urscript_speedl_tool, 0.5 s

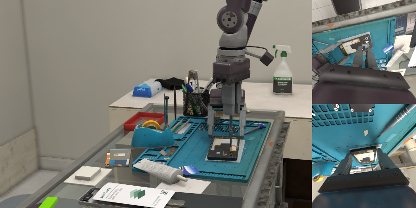R 177 459 1356, -12 80 -59, 98 0 -19, 74. L 174 356 1235, 0 100 0, -64 0 -77, 14. Base. Camera 486, -1 26 96, 100 3 0

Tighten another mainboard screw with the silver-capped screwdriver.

speedl(in_tool([0.000, 0.000, 0.000, 0.00, 0.00, 0.00]), a=5) # right
rq_move(71) # right
speedl(in_tool([-0.001, 0.001, 0.000, 0.00, 0.00, 2.08]), a=5) # left
rq_move(255) # left
set_base([0.000, 0.000, 0.000])
